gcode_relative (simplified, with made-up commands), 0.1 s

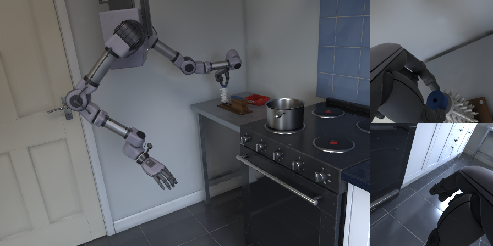R 117 -285 757, 31 9 -95, 66 -74 15, 96, tips 15 -12 123, 26 105 124, 5 106 125, -16 106 122, -40 102 103. L 518 505 1003, 0 0 -100, 68 -74 0, 13, tips 14 -26 124, 22 -64 125, 5 -44 70, -11 -40 62, -27 -37 56. Camera 246 -1554 1476, -1 94 -33, 99 -3 -10

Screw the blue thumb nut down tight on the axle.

T1 G91 G1 X-0.1 Y0.0 Z0.0
T2 G91 G1 X0.3 Y0.7 Z-0.1 A0.0 B0.0 C-10.7 S0.0
T2 M100 (middle) 0.0 0.0 -1.6
T2 M100 (ring) 0.0 0.0 -1.6
T2 M100 (little) -0.1 0.0 -1.6
